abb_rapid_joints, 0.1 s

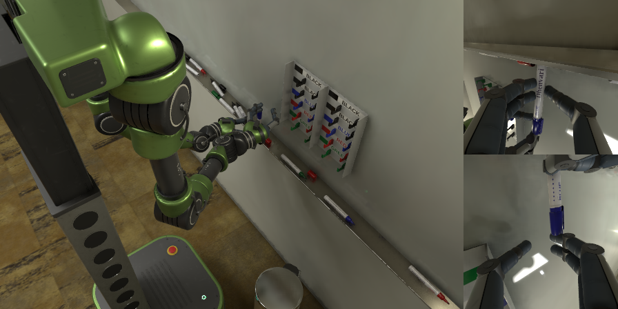R joints -35 -3 80 -106 -42 22, 582 41 155, 82 57 2, -57 82 2, 29, tips 0 -24 146, 12 22 146, -12 23 147. L joints -16 -4 61 -145 -38 60, 569 72 49, 82 -58 -2, 58 82 2, 9, tips 0 13 145, 12 -14 145, -12 -13 145. Torso joints 704. Base. Camera -129 -796 1153, 37 55 -75, 82 -57 -2
T_ROB_R: MoveAbsJ [-34.7,-3.4,79.6,-105.7,-42.0,22.5], vmax, fine, tool0;
T_ROB_R: g_MoveTo 29.1;
T_ROB_R: Set_thumb [0.0,-23.6,145.8];
T_ROB_R: Set_index [11.5,22.5,146.3];
T_ROB_R: Set_middle [-11.5,22.8,146.5];
T_ROB_L: MoveAbsJ [-16.2,-3.9,60.8,-144.9,-38.3,59.6], vmax, fine, tool0;
T_ROB_L: g_MoveTo 9.3;
T_ROB_L: Set_thumb [0.0,12.9,145.1];
T_ROB_L: Set_index [11.5,-13.7,145.3];
T_ROB_L: Set_middle [-11.5,-13.5,145.0];
Set_torso [704.3];
Set_base [0.0,0.0,0.0];

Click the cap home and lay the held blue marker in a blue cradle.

T_ROB_R: MoveAbsJ [-33.7,-9.3,89.4,-96.3,-40.3,12.3], vmax, fine, tool0;
T_ROB_R: g_MoveTo 48.4;
T_ROB_R: Set_thumb [0.0,-32.0,145.7];
T_ROB_R: Set_index [11.5,36.3,146.3];
T_ROB_R: Set_middle [-11.5,31.1,146.5];
T_ROB_L: MoveAbsJ [-16.4,-4.4,62.3,-144.0,-37.5,58.4], vmax, fine, tool0;
T_ROB_L: g_MoveTo 0.0;
T_ROB_L: Set_thumb [0.0,-2.4,138.2];
T_ROB_L: Set_index [11.5,-0.5,139.7];
T_ROB_L: Set_middle [-11.5,-1.2,140.2];
Set_torso [703.5];
Set_base [0.1,0.0,0.0];
